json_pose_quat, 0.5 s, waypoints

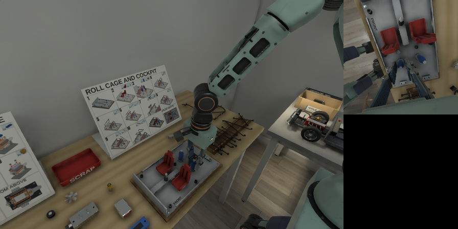R 416 60 59, 0 0 -100, 100 1 0, 27. Base. Camera 170 442 596, 57 -58 -59, -69 -72 4
{"arm": {"position": [0.416, 0.060, 0.059], "rotation": [0.001, 0.704, 0.710, 0.002], "gripper": 0.027}, "base": [0.000, 0.000, 0.000]}

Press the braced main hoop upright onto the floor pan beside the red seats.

{"arm": {"position": [0.416, 0.059, 0.078]}}
